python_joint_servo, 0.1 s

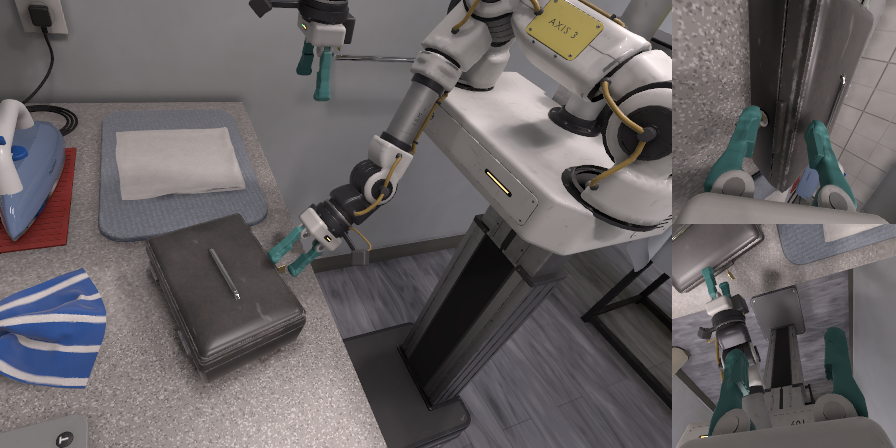R joints 4 4 11 125 -1 50 8, 377 -143 325, 0 0 -100, 0 -100 0, 72. L joints -77 73 -32 113 58 -22 106, 436 4 80, 74 17 -65, 66 -1 75, 42. Torso joints 886. Camera 604 410 584, -38 -63 -67, -92 36 18
right.servo_j([0.072, 0.075, 0.194, 2.189, -0.019, 0.880, 0.133])
right.gripper.move(0.072)
left.servo_j([-1.345, 1.274, -0.561, 1.980, 1.006, -0.387, 1.849])
left.gripper.move(0.042)
torso.move(0.886)

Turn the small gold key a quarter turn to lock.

right.servo_j([0.072, 0.073, 0.194, 2.185, -0.018, 0.886, 0.132])
left.servo_j([-1.362, 1.257, -0.547, 2.000, 1.011, -0.390, 1.622])
left.gripper.move(0.040)
torso.move(0.884)
